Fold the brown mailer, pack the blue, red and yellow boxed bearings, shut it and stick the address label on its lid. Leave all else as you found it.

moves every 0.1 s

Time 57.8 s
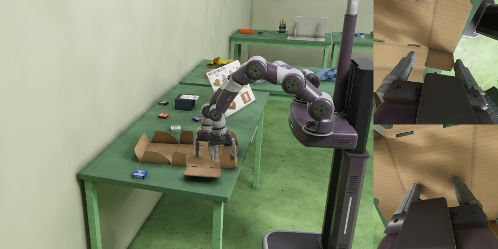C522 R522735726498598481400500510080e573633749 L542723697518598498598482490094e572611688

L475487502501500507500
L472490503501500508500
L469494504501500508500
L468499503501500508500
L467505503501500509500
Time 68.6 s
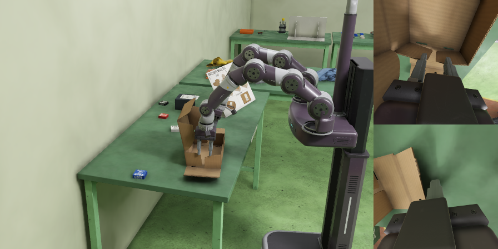C522 R533733804474596487513517598000e583620797 L520719700498600500599502486042e570614687

hold
hold
R500499499
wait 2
L504509499499500494500
L504510499499500490493
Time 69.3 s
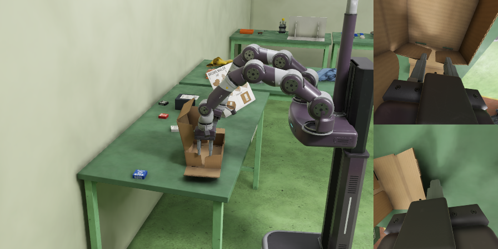C522 R533733804474596487513517598000e583621796 L520719700502600499599498486041e569615688

L505511499499500489500
L505510499499500490500
L505509499499500492500
hold
hold
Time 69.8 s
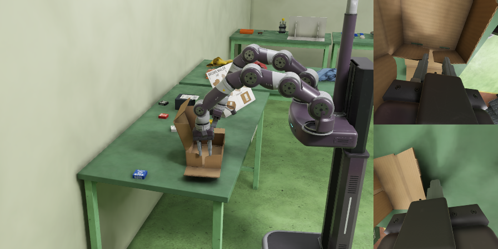C522 R533733804474596487513517598000e583621796 L521720700511599499598489486035e567620688

R496496488 L504509498499500495494
R492491477 L505509498499500494500
R492481473501500500500
R495472472503500499500
R495467468
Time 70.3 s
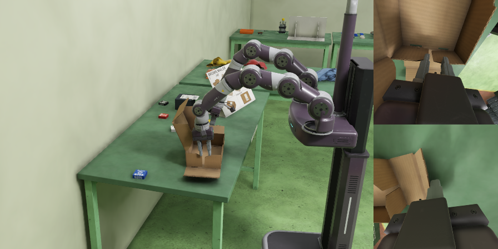C522 R530725794474596489513515598000e582614788 L521720700513599498598487486029e567621688

R495465466500500500515
R495470466494500501500
R496478468488500501531
R496487472484500502500
R497494475482500503536
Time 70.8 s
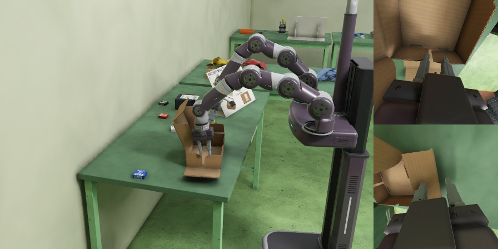C522 R528712777473593476513528595045e586605782 L521720700514599498598486486029e566621688

R497501478482500503500
R497506479483500502504
R497508476487500502500
R497509474492500502500
R498507481
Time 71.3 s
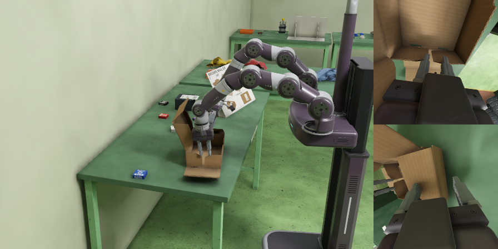C522 R526714765469582453511553584078e583611783 L521720700514599498598486486029e566621688

hold
R501501499500500499500
hold
hold
hold
R498503489504499500484
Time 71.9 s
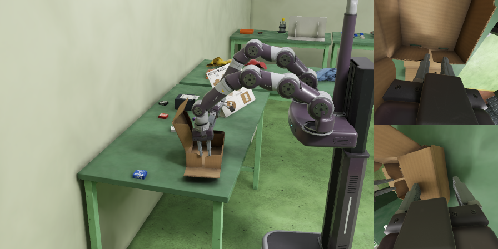C522 R526715763469582452512554583078e583612783 L521720700514599498598486486029e566621688

R497506480507499499472
R496508480512499498500
R497508487516500498497
R497508494516500498500
R496508497515500498500
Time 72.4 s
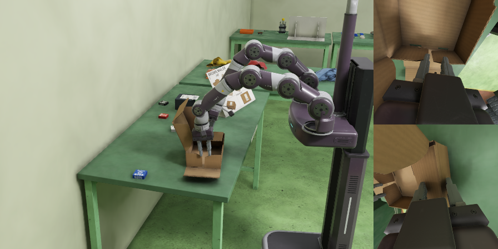C522 R525719756472591470512534593047e581611771 L521720699514599498598486486029e566622688

R496508499514500498500
R497509499513500499495
R495515500514499499500
R493520499514499498500
R492519502513500499500
